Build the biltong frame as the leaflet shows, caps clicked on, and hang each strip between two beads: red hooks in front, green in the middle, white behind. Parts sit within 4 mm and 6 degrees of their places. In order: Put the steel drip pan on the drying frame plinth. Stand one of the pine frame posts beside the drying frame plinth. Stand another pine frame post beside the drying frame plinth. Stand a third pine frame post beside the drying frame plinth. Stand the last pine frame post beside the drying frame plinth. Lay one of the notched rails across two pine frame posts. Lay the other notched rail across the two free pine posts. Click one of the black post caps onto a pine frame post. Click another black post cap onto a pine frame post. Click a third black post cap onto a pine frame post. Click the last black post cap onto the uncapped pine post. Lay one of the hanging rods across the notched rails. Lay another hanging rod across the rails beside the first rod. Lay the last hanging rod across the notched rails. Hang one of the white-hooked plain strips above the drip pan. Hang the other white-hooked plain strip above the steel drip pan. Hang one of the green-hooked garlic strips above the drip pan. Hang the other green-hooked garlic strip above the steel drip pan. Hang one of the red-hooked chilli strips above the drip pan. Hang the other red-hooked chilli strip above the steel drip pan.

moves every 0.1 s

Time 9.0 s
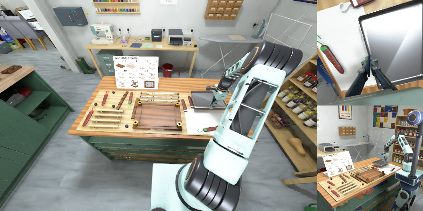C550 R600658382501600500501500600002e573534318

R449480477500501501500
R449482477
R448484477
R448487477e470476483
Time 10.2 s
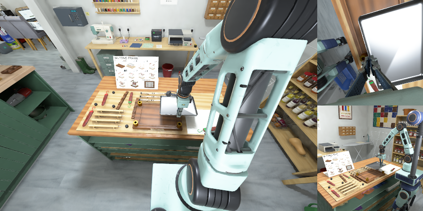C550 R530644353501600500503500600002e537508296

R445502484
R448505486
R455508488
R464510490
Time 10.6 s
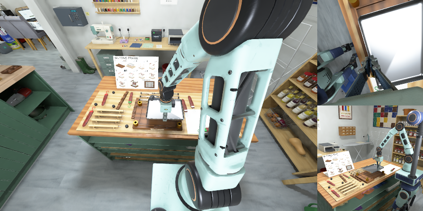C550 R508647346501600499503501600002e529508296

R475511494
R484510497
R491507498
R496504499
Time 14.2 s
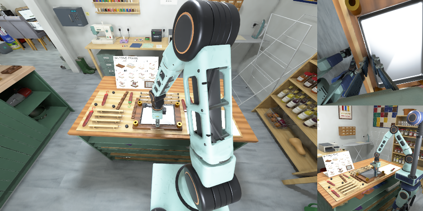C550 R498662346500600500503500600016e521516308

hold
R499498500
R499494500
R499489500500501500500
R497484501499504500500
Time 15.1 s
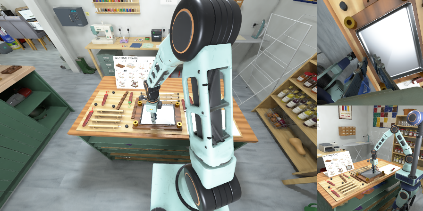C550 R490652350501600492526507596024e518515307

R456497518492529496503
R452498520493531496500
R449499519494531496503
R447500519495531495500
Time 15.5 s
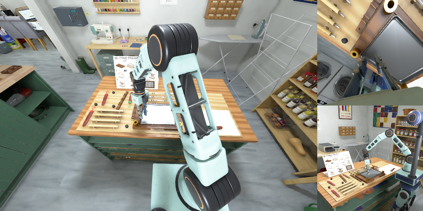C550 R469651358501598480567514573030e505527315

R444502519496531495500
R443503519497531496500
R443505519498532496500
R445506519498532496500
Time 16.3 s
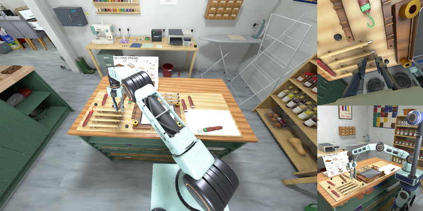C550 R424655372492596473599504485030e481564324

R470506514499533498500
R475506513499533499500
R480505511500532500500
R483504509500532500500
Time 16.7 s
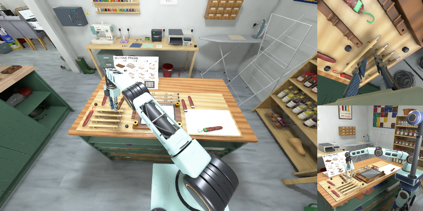C550 R412658377483596477580500440030e478575325

R485503508500533501500
R488504507500532502500
R491503504499532503500
R493503503499532504500
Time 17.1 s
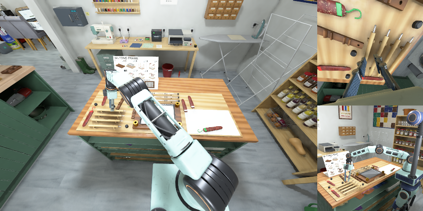C550 R406659380472595487541500409030e477566322

R495503503499529505500
R497502503500526505500e497478489
R498502502500520504500
R498501500500513503500
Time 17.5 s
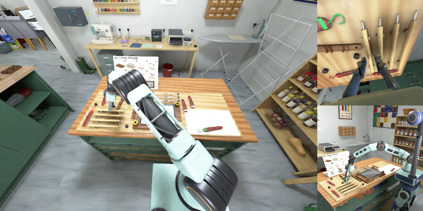C550 R405660381462593499503500400030e477556318

R499501500500507502500
R500500500
hold
hold
hold
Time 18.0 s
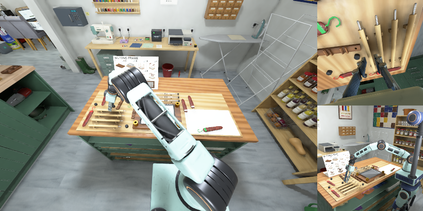C550 R405661381461592501497500400030e477555317

hold
R499503501
R498506501
R497510501
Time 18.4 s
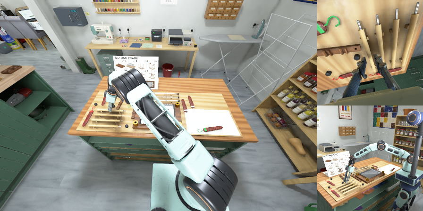C550 R404662381461592501497500400030e477556318

R495513501
R495514501
R495512501
R496508500
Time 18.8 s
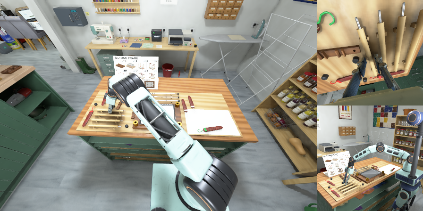C550 R402668382461592501497500400030e475561319

R497504500
R499502500
hold
R500500500500500500470
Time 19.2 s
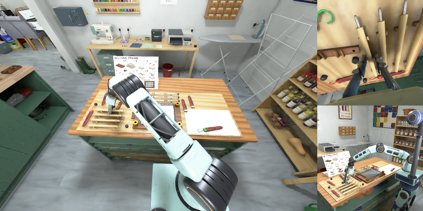C550 R401669382461592501497500400030e475562319

hold
hold
hold
hold
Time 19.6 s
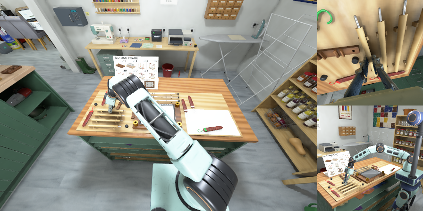C550 R401669382461592501497500400015e475562319

R501500500
hold
hold
hold
R500497500
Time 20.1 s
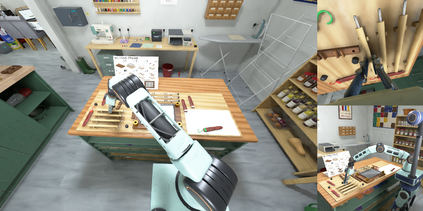C550 R402669382461592501497500400014e475562319

R500492500500500499500
R502485500501499495500
R506478500503498491500
R513470500505496485500
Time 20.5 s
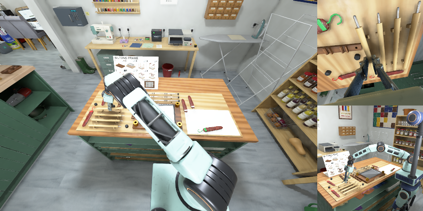C550 R404661382469595503499503400014e473559316

R522465499507494479500
R532462500508491474500
R540462500508489471500
R546464502509488471500
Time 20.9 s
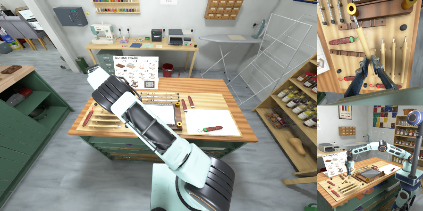C550 R419645382506599514517513402014e468555306

R549466503509487471500
R549470505508486471500
R548473508508485471500
R546478510509486472500
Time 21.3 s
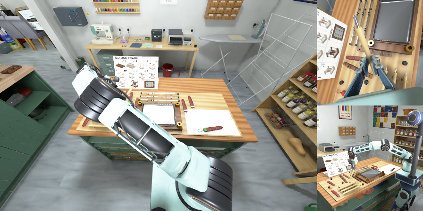C550 R440632385540586532543513411014e464550296

R543482512510486472500
R537488513511487472500
R531493513511488472500
R522496511511490475500
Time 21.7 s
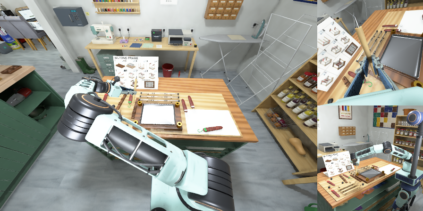C550 R455628390561559553563505422014e457553286

R515498508510492479500
R508500505508495485500
R503501503505497491500
R502501501502499495500
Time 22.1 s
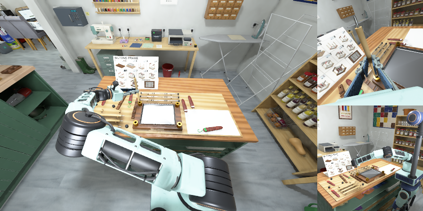C550 R458627392567540563568500427014e452562280

hold
hold
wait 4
R500501500
R499502500
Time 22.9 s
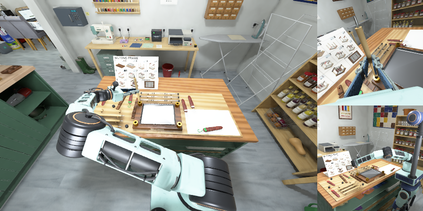C550 R458627392567540563568500427014e451563280

R499504500
R500505500
R500505500
R500506500
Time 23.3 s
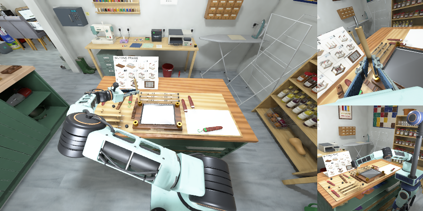C550 R458629392567539563568500427014e451565280

R499506500
R500506500
R500505499
R500505500
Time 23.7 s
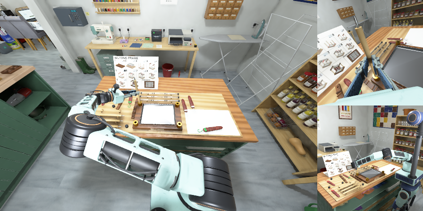C550 R458632392567539563568500427014e451566281

R500505500
R500506500
R500505500
R500505500
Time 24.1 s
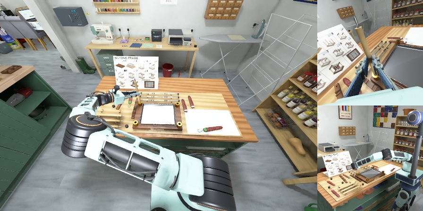C550 R457634392567539563568500427014e450568281

R500505500
R500506500
R500506500
R500505500
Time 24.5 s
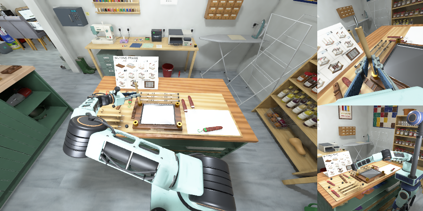C550 R457637392567539563568500427014e450570281

R500505500
R500505500
R500505500
R500504500
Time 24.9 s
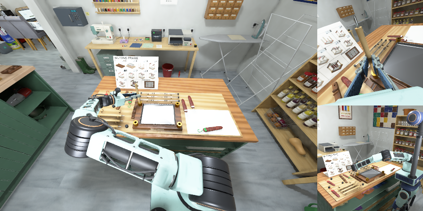C550 R457639392567539563568500427014e450571282

R500503500
hold
hold
R500502500500500500517
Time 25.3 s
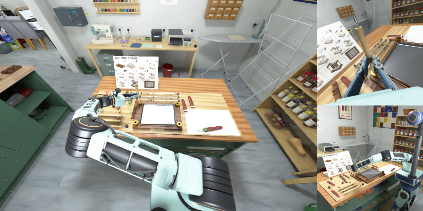C550 R457639392567539563568500427014e450571282

hold
hold
hold
R499499499
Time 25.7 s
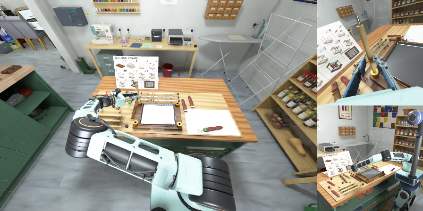C550 R457640392567539563568500427032e450572282

R497499498
R495497496
R492495493
R490494490
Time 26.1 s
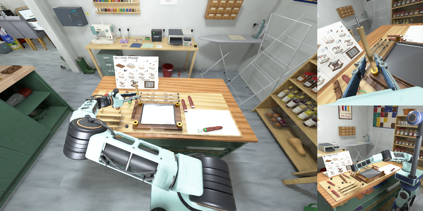C550 R455638390567539563568500427032e450571281

R489494489
R489494490
R491495492
R495497495
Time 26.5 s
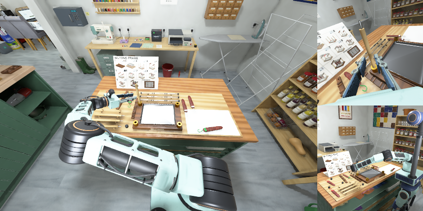C550 R451636386567539563568500427032e449570278

hold
hold
hold
R500500500 B500501500
B500504500
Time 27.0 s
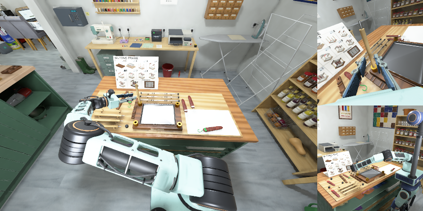C550 R450636386567539563568500427032e449570278

B499509500
B498514500
R499500500 B498518500
B498522500
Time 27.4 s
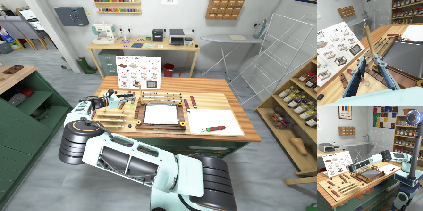C550 R450636386567539563568500427032e449570278

B497525500
B497528500
B497531500
B497534500
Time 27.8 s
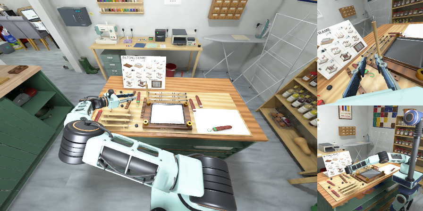C550 R450636386567539563568500427032e451570278

B496535500
B496536500
B496536500
B496537500
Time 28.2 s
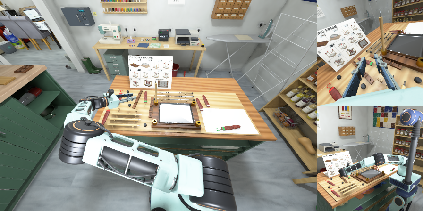C550 R450636386567539563568500427032e451570278

B496537500
B497536500
B497534500
B497532500
